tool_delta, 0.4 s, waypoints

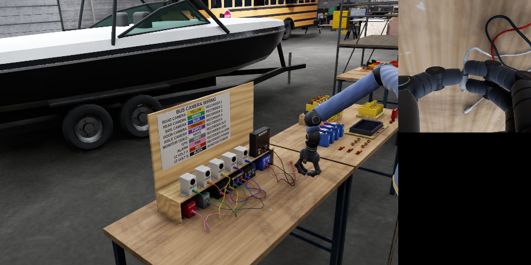R 577 942 1755, -1 97 23, -75 -16 64, 3, tips 0 -15 159, 15 9 159, -15 12 161. Base. Camera 1012, -2 35 94, 100 5 0

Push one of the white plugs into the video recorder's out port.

R568533494486511438497t500515491i500490494m500486492 B500500500
